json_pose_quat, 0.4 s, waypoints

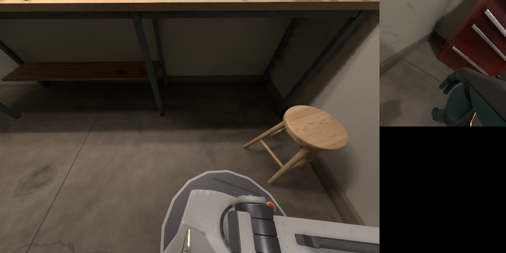R 77 -561 318, 1 0 -100, -98 -20 -1, 43, tips 14 18 123, 23 78 123, 6 72 122, -8 31 79, -19 32 71. Base. Camera 21 194 993, 54 20 -82, 34 -94 0
{"arm": {"position": [0.077, -0.561, 0.318], "rotation": [0.004, -0.774, 0.633, -0.002], "gripper": 0.043, "thumb": [0.014, 0.018, 0.123], "index": [0.023, 0.078, 0.123], "middle": [0.006, 0.072, 0.122], "ring": [-0.008, 0.031, 0.079], "little": [-0.019, 0.032, 0.071]}, "base": [0.000, 0.000, 0.000]}

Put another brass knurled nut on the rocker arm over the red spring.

{"arm": {"gripper": 0.066, "thumb": [0.015, -0.010, 0.123], "index": [0.018, 0.104, 0.118], "middle": [0.006, 0.039, 0.092], "ring": [-0.009, 0.032, 0.077], "little": [-0.018, 0.032, 0.071]}}
